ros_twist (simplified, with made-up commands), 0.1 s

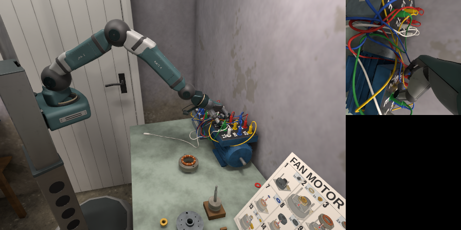R 576 -527 166, 1 -79 -61, 99 9 -10, 16, tips 17 25 106, 17 69 107, 6 44 74. Base. Camera -112 -967 657, 56 67 -49, 75 -66 -3

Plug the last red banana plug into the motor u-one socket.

twist: {linear: {x: -0.028, y: 0.000, z: 0.033}, angular: {x: 0.00, y: 0.00, z: 0.00}}
gripper: {position: 0.016}
thumb: {thumb_x: 0.000, thumb_y: 0.000, thumb_z: 0.000}
index: {index_x: 0.000, index_y: 0.000, index_z: 0.000}
middle: {middle_x: 0.000, middle_y: 0.000, middle_z: 0.000}
cmd_vel: {linear: {x: 0.000, y: 0.000}, angular: {z: 0.00}}
